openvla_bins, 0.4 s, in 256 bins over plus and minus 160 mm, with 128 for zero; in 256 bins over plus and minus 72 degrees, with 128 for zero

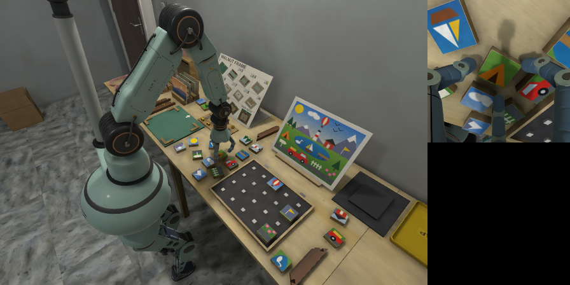R 34 41 1069, 4 72 69, 63 52 -58, 66, tips 0 -41 147, 35 21 147, -36 20 147. Base. Camera 805, -4 -73 -69

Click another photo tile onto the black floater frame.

128 134 133 128 128 128 117 128 128 128 128 128 128 128 128 128 128 128 128
